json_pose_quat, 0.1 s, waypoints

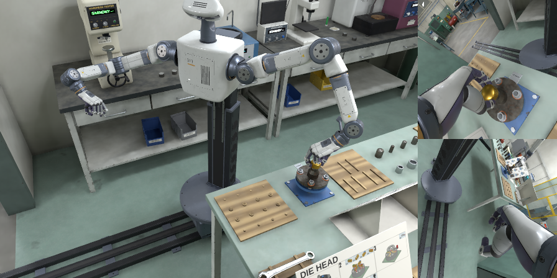R 440 -421 993, 24 9 -97, -36 93 0, 22, tips 16 21 107, 17 72 108, 7 44 74, -10 40 66, -22 39 60. L 180 617 963, 0 -1 -100, -51 86 0, 34, tips 14 -22 124, 25 -71 126, 6 -71 126, -10 -42 56, -22 -42 51. Base. Camera 1307 775 1906, -67 -41 -61, -52 85 -1
{"right": {"position": [0.440, -0.421, 0.993], "rotation": [0.125, -0.181, 0.975, 0.021], "gripper": 0.022, "thumb": [0.016, 0.021, 0.107], "index": [0.017, 0.072, 0.108], "middle": [0.007, 0.044, 0.074], "ring": [-0.010, 0.040, 0.066], "little": [-0.022, 0.039, 0.060]}, "left": {"position": [0.180, 0.617, 0.963], "rotation": [0.001, 0.262, -0.965, 0.003], "gripper": 0.034, "thumb": [0.014, -0.022, 0.124], "index": [0.025, -0.071, 0.126], "middle": [0.006, -0.071, 0.126], "ring": [-0.010, -0.042, 0.056], "little": [-0.022, -0.042, 0.051]}, "base": [0.000, 0.000, 0.000]}

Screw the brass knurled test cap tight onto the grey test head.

{"right": {"position": [0.439, -0.421, 0.993], "rotation": [0.123, -0.178, 0.976, 0.021], "gripper": 0.023, "thumb": [0.016, 0.022, 0.107], "index": [0.017, 0.073, 0.108], "little": [-0.021, 0.039, 0.060]}, "left": {"position": [0.179, 0.617, 0.964], "rotation": [0.001, 0.266, -0.964, 0.002], "gripper": 0.030, "thumb": [0.014, -0.021, 0.124], "ring": [-0.010, -0.042, 0.057]}}
